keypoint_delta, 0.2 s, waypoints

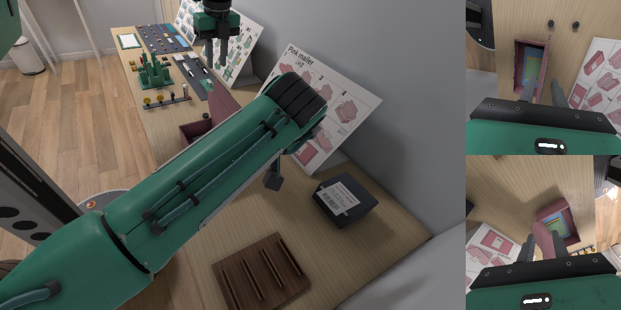R 64 360 328, -13 92 38, -99 -8 -14, 34. L -32 276 615, -1 100 0, 89 1 45, 30. Base. Camera 569, 4 74 68, 100 -5 0

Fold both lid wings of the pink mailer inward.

R548509519477487527486495496 L500500501497501497506501500 B500500500
